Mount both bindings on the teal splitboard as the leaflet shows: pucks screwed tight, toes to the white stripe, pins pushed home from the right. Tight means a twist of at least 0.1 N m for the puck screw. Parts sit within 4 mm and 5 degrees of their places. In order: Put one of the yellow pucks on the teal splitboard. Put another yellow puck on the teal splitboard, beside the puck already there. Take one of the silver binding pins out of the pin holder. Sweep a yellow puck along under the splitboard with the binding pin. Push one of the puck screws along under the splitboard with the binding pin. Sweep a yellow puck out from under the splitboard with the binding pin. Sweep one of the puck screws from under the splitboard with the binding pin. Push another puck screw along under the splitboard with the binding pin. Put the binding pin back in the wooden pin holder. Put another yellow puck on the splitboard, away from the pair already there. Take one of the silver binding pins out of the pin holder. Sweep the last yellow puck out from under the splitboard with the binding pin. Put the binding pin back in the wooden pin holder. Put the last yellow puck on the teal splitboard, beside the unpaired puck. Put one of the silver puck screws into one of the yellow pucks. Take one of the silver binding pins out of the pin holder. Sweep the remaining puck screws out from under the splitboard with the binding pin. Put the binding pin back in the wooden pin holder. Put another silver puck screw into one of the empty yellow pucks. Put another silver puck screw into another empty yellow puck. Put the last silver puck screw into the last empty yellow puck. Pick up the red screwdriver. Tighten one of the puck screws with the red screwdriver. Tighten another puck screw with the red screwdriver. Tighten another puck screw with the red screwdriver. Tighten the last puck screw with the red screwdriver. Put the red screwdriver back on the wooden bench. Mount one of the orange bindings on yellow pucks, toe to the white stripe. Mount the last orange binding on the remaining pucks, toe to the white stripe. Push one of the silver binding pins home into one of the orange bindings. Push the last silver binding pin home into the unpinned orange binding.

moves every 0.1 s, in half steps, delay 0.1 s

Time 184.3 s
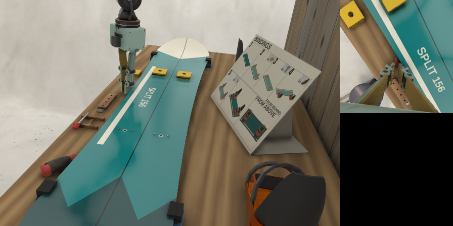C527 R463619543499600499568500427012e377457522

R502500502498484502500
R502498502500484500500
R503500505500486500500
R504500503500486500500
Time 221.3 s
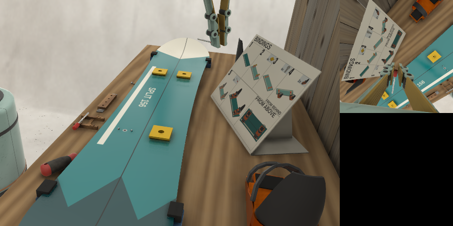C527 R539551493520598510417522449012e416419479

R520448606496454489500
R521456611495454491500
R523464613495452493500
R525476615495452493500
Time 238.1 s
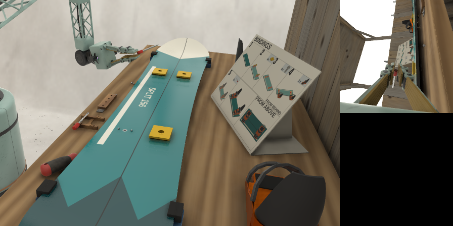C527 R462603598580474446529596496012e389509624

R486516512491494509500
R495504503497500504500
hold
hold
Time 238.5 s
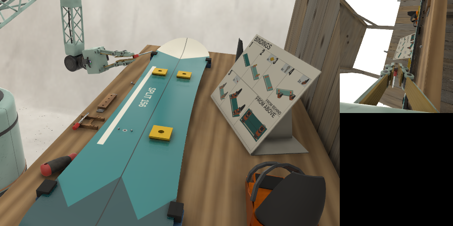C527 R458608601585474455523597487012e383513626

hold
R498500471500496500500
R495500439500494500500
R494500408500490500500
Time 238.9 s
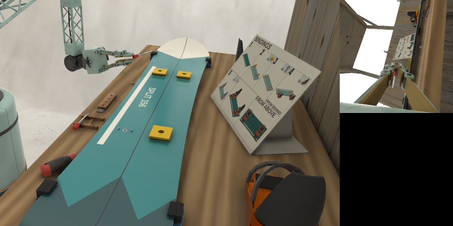C527 R457608597586474457523597488012e383512626

R490500393500492500500
R490498383500494500500
R492500383502496500500
R494500398502500498500
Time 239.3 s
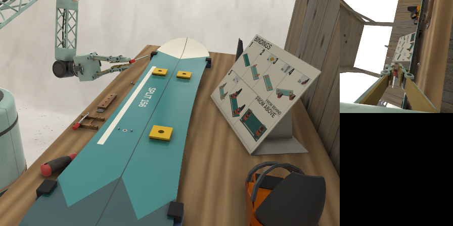C527 R456608578590474466524597489012e384513626

R494500422502502498500
R496500451502504498500
R498500473
R500502490
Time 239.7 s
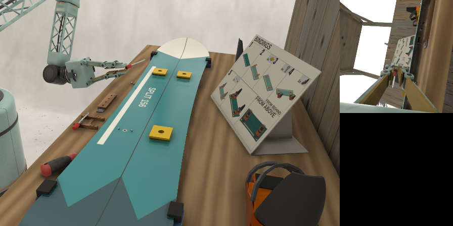C527 R455608561591474469524597491012e388519627

R500500498500502500500
R500500500
hold
hold
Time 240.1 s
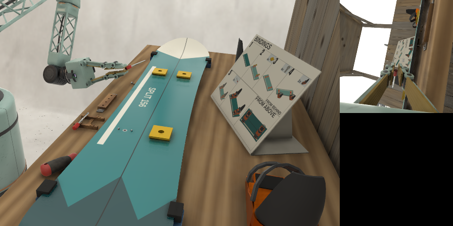C527 R455608559591474467524597491012e389519627

R500474500
R502448498502502498500
R513440492516512499500
R528452488531522495500
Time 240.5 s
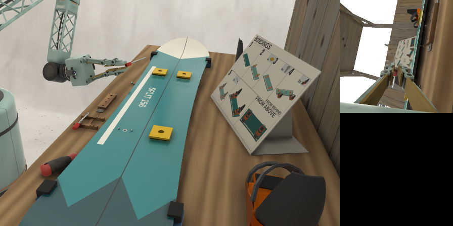C527 R455602559591474467524597491012e389513625

R539474484542532492500
R544494480548534493500
R544504480552534494500
R544504480553532496500
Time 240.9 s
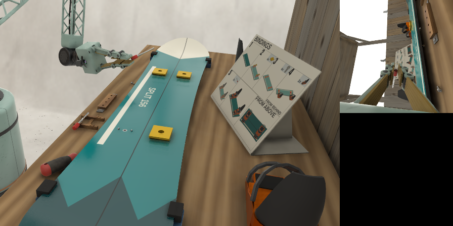C527 R462596556579484442529595513012e398492613

R544504480553530498500
R544504480553530498500
R546506481555530498500
R546506481555532498500
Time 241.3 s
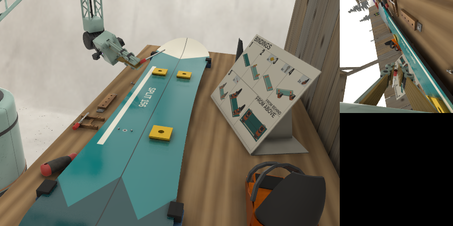C527 R471597552562508422539583539012e409475597

R546506479555532496500
R546506481555532496500
R548504479554532494500
R552506480554534492500
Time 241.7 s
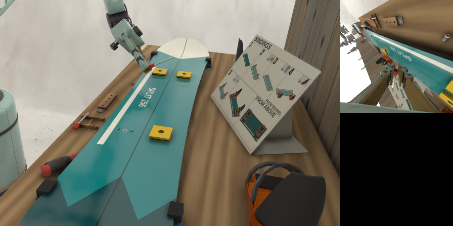C527 R481599548541538417554563556012e418459577

R554506478552536492500
R554506478550538492500
R558506477548540489500
R563508475547542487500
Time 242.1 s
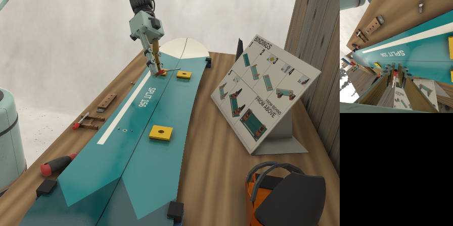C527 R492600543522566428573538557012e426448556

R565506472543546486500
R567506470541548486500
R571508471536550487500
R576508469534550487500
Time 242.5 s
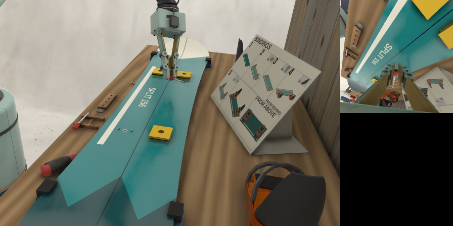C527 R506602538507584446592515536012e435443538

R578510468532552489500
R578510466530554489500
R580510468530554489500
R580510468530552489500
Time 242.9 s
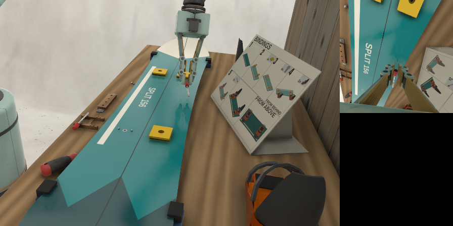C527 R523603531496594467600504499012e446445522

R580510466532552487500
R576518469531548485500
R552530480522532487500
R524544490511516492500
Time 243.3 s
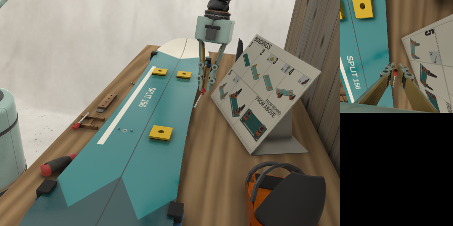C527 R540605524495599490592501461012e455448507

R504540499
R498526502
R496522501
R498528500
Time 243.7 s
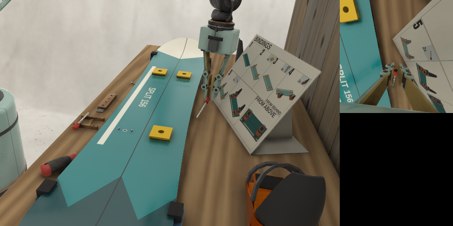C527 R543612523498600496589500455012e459451505

R498530500
R500524500
R500520500
R500516500
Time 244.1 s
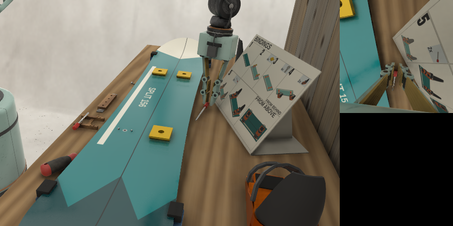C527 R543618523498600495589500455012e461453506

R500510500
R497504504500502500500
R495500517498510502500
R491498531496516501500
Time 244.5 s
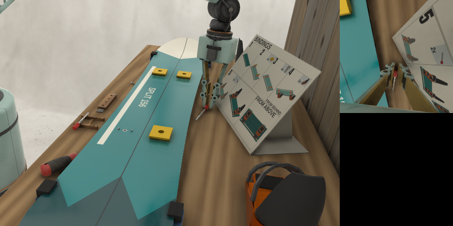C527 R543620523498600495589500455012e462454506

R488498537496520501500
R489498535498518502500
R493498521500510502500
hold
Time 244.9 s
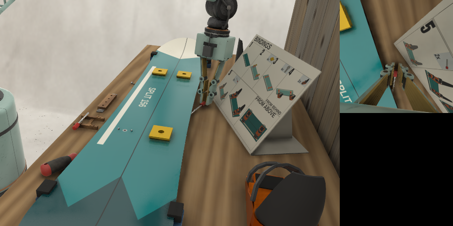C527 R541620531496600493582499443012e461455512

R500500500502502500500
hold
hold
R500500502500518500500
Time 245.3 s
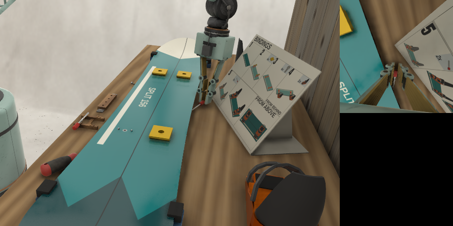C527 R540620531495600493581500442012e462455511

R497500504500538500500
R496500497500550500500
R494500487500554500500
R490500474500556500500
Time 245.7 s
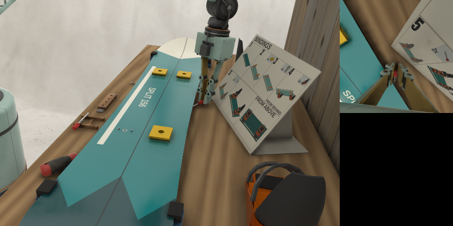C527 R540620531494600494565499424012e462456511

R485498465502556500500
R480498456502556500500
R477500452500552500500
R480502456498530502500
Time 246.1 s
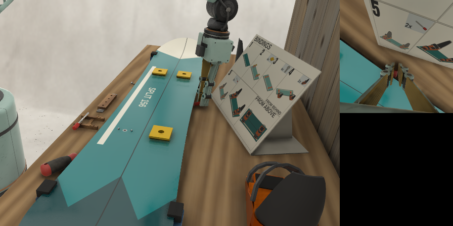C527 R537620523493600499524500403012e461452503

R487500464498504502500
R492498470498492502500
R496498471498488502500
R496500473500488502500
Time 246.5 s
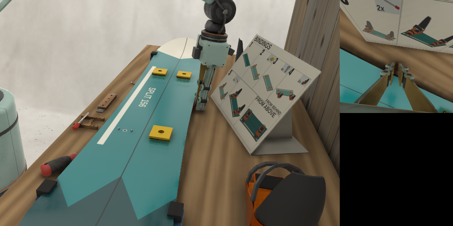C527 R534620516493600499518500402012e460451500

R496502473500488502500
R496500473498490500500
R496500471498490500500
R496500471498488500500
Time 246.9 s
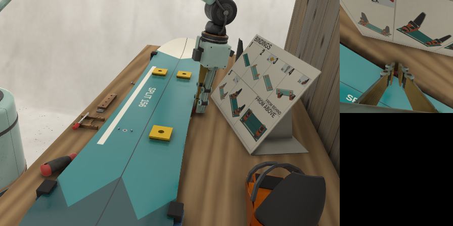C527 R533620510492600498527500404012e460450497

R496500473500486500500
R497498477500484500500
R499500480498482500500
R499500482498480500500
